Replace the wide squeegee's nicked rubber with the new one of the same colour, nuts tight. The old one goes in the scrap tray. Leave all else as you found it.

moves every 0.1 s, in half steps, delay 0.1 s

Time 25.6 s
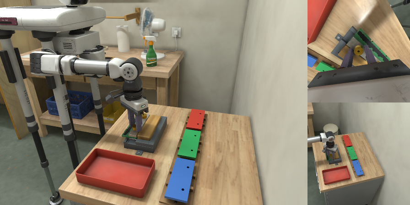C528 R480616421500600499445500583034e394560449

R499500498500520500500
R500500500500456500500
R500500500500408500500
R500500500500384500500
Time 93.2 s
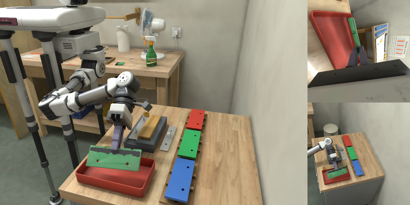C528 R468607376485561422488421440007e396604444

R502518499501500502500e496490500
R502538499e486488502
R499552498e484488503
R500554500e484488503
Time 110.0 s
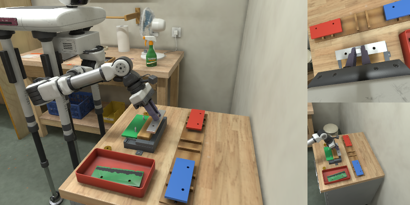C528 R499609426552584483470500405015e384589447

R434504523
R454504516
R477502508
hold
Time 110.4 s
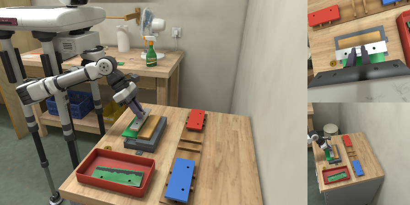C528 R485610431552584483470500405015e371592453

R500500500
hold
hold
hold
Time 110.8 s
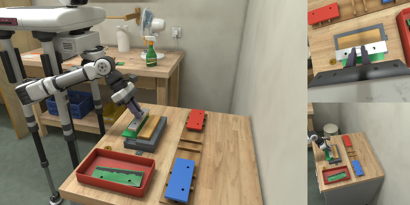C528 R484610431552584484470500405015e370592453

R499502498
R499504498502500499500
R498508496503500497500
R499510498
R500512500
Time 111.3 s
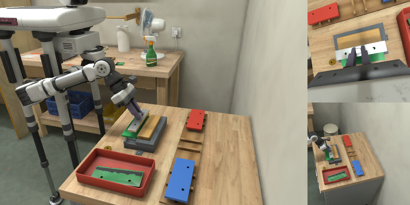C528 R484611431553583485470502405015e370594454

R500510500
R500510500
R500510500
R500510500
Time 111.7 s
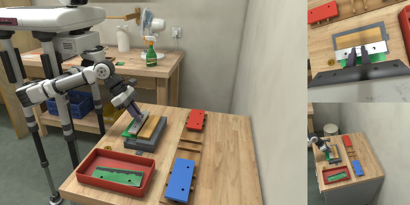C528 R484614431553583485470502405015e370595454

R500510500e500514500
R500510500
R500510500
R500510500
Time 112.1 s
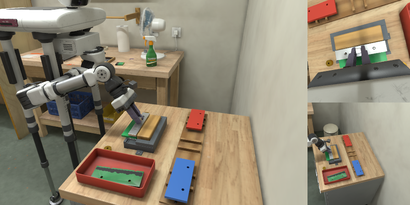C528 R484616431553583485470502405015e370598454

R500512500
R500508500
hold
R500506500
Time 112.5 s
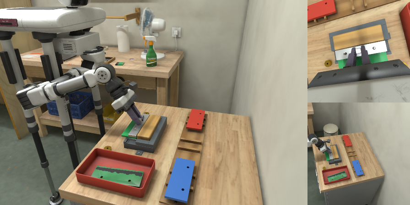C528 R484617431553583483470500405015e369598454

hold
hold
R500500500500500500500
hold
hold
hold
R500500500500500500519
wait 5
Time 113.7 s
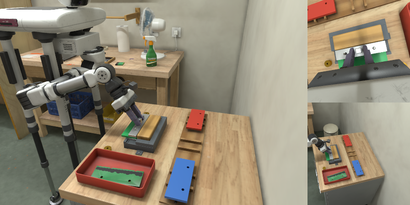C528 R484617431553583483470500405033e369598454

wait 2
R500484500503500501500
R500466500501496502500
R500464504489476509500
R499474512474452520500
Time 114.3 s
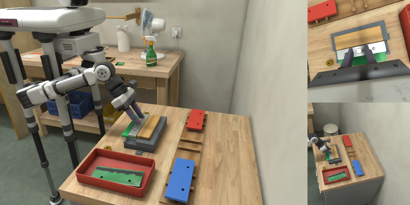C528 R484614431553584485471501404034e370596454

R501484522464430527500
R504486529461420530500
R504492540463416530500
R507498545465414531503
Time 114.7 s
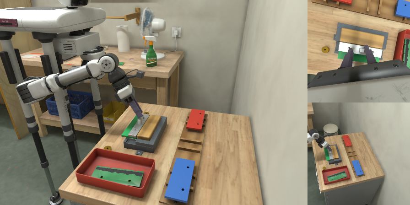C528 R484610434544589487514479403034e374589451

R506504548469412529500
R507504550471410528500
R507502550473408527500
R507502550476408526500
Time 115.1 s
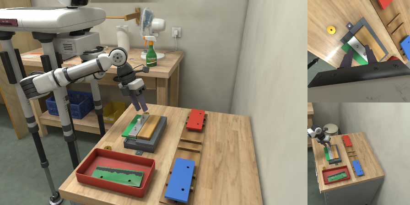C528 R486610444533594490570469436037e381583448

R507502550480406524500
R507502550482406523500
R507502550485406524500
R506502548486406524503e548480490
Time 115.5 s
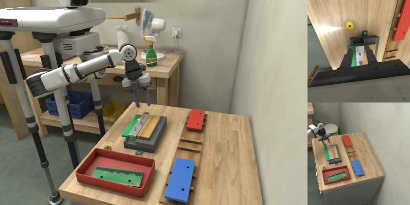C528 R487610454521597493598479497037e390580445

R508504547490404522500e541468495
R507510545494404520500e535458500
R504532538498408521500e535486495
R502552525501414517500e531516491
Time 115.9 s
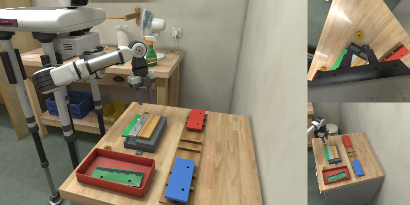C528 R489611463509599495580495560040e399574444

R501558513501434513500e521518493
R498546505501456508500e504494500
R496526502502478504500e502488504
hold
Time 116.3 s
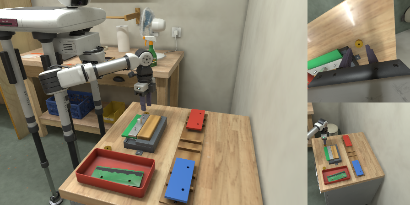C528 R489621467501600498544501590040e403575443

hold
hold
hold
R500518500
R501534502
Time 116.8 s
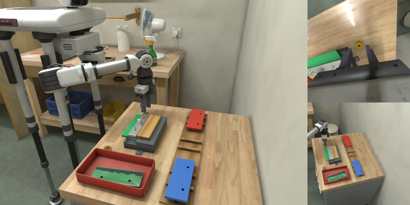C528 R489622467500600499541501591040e403575443

R501542502
R501534502502500499500
R500520500
R500508500
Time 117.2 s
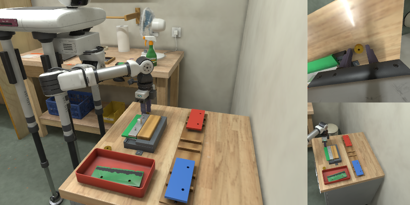C528 R489629467500600499541500591040e402578443

hold
R500500500500500500481
R500500500
hold
hold
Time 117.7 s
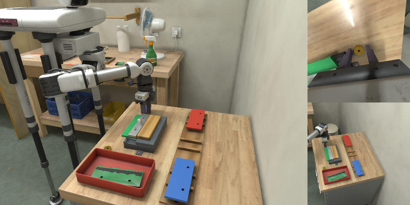C528 R489630467501600500541500591040e402579443

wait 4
R500500500500500500495
hold
hold
R500480500
R500460500
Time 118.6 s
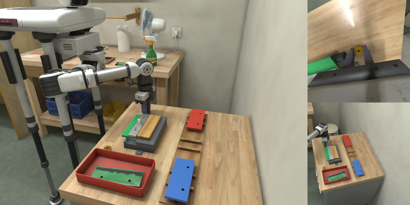C528 R489630467501600500541500591025e402579443

R500438496500498500500
R501430488500496500500
R502424471500492500500
R503428453500490500500
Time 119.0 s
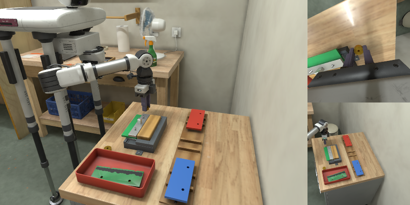C528 R489620466501600500540500592025e402574443

R506452430500486500500
R507478412498484501500
R508496409499484503500
R508502420498486501500
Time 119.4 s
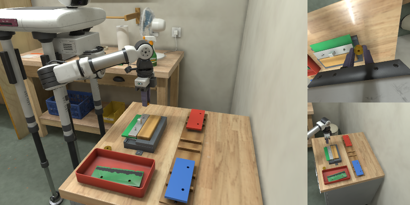C528 R490609453500600500531500595025e403572444

R505512443500488500500
R503520468500490500500
R501516487
R501506497
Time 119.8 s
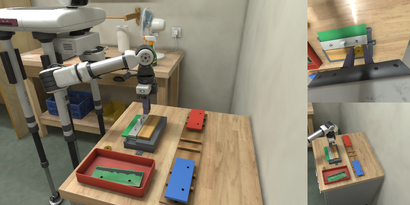C528 R491611441500600501523500597025e404575443

hold
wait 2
R498502501
R495502502
R490504502499498498500
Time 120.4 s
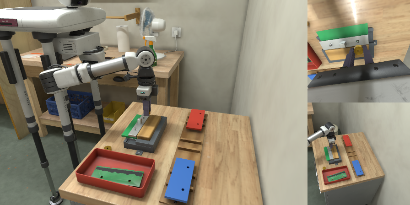C528 R491612441500600500522500598025e404575443

R488504503
R488504503500500500500
R491504504
R491504504
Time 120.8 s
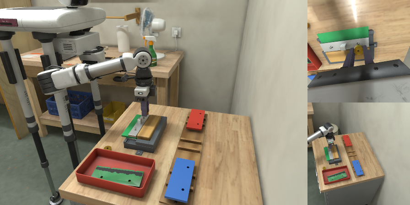C528 R489613441500600500521500598025e401576443

R491506504
R494506501
R497510499
R500510500
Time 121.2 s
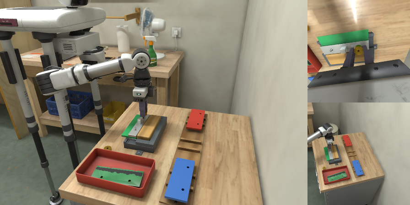C528 R487614442500600500522500598025e400577443

R500512500
R500512500
R500512500
R500510500
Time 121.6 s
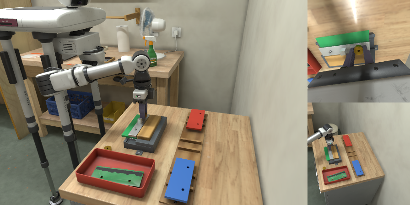C528 R487616442500600500522500598025e399578443

hold
R500500500
hold
hold
hold
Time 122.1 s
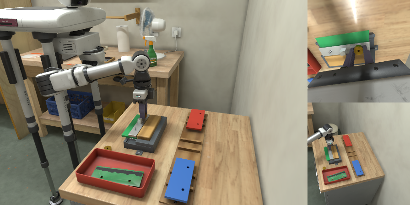C528 R487616442500600500522500598025e399578443

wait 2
R500500500500548500500
R500500500500598500500
R500502500500624500500
R500502500500626500500
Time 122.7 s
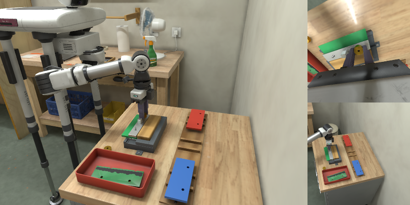C528 R487616442500600500551500586025e399576444

R501502502500626500500
R501502502501626502500
R501502502503626501500
R501502502500628500500
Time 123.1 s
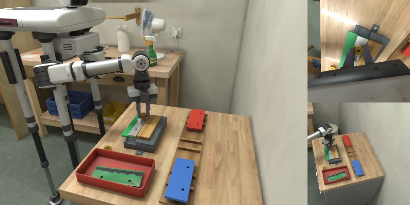C528 R487616442500600499599500517025e398570445

R501502502500628500500
R501502502500628500500
R503502501502626499500e501482506
R503502501502626499500e501494502
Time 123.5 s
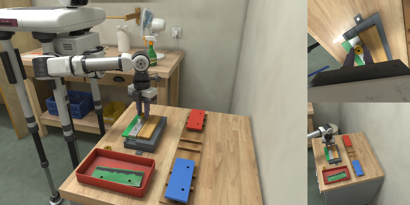C528 R486616442499600499576500435025e397563448

R503502501502626499500e502500499
R503502501500628500500e502502499
R503502501501628502500
R504502500502626499500e501506497
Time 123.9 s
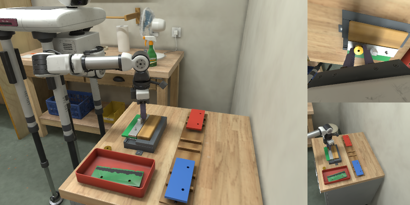C528 R486616442500600500499500400025e397562448

R504502500500626500500e500500500
R504502498500626500500e500512496
R504502498500628500500e500502500
R504502498500628500500e499504498
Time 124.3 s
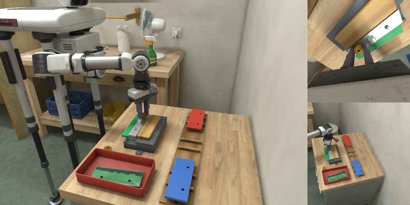C528 R486616442500600500422500437025e397561448

R502502499500628500500e500500500
R502502499500626500500e500500500
R502502499500626500500e499504498
R502502499500628500500
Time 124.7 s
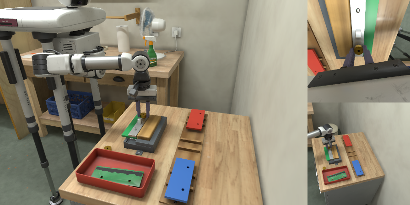C528 R487616442500600500402500520025e397561448

R502502499501628502500e500476509
R502502499501620502500e501480508
R500502500502578499500
R500502500502532499500
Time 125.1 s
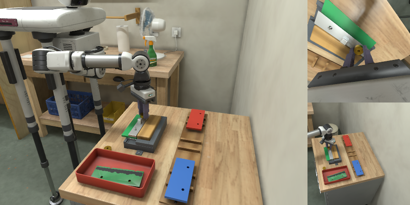C528 R487616442500600500451500587025e397558450

hold
hold
R500502500500498500510
R500502500500488500509
R500502500500450500500
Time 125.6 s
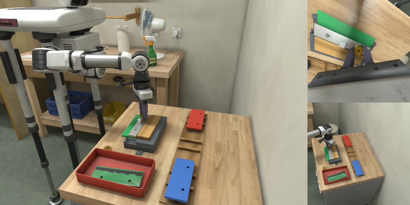C528 R487616442501600500464501593025e397558450

R500502500500408500500
R500500500500382500500e503544483
R500500500500378500500
R502500499500378500500
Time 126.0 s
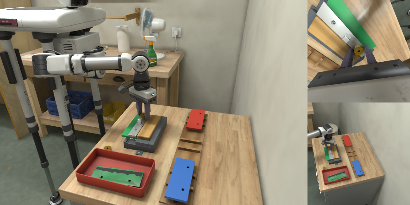C528 R487617442500600500422500563034e397563448

R500500500499378498500
R500500500499378498500
R497500499499378498500
R500500500498378501500
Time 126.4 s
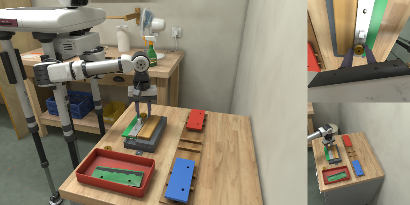C528 R487617442500600501401501484034e397571445

R500500500498378501500e504502498
R502500499500378500500
R499500498500378500500e500500500
R500502500499378498500e499492503
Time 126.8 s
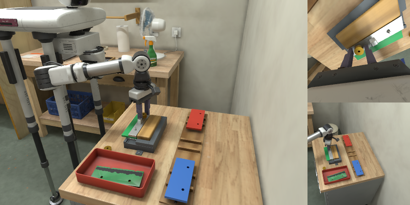C528 R487616442499600500447500415034e398573444

R500500500499378498500
R500498500500378500500e501508497
R500500500500378500500e503494501
R500500500500378500500
